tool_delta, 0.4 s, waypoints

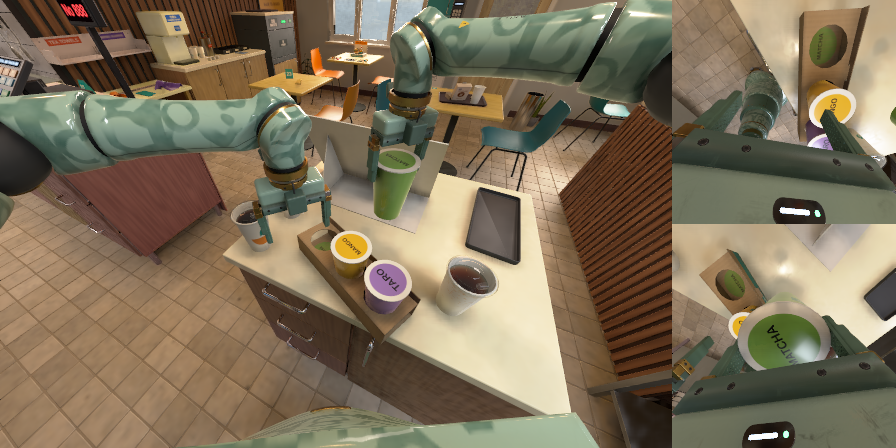R 126 264 425, 0 100 1, 93 -1 37, 99. L -78 334 319, 1 100 1, 93 -1 37, 110. Base. Camera 564, 0 71 70, 100 0 0

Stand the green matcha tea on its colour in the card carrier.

R544389502500500500496 L523384481501500500500 B500500500
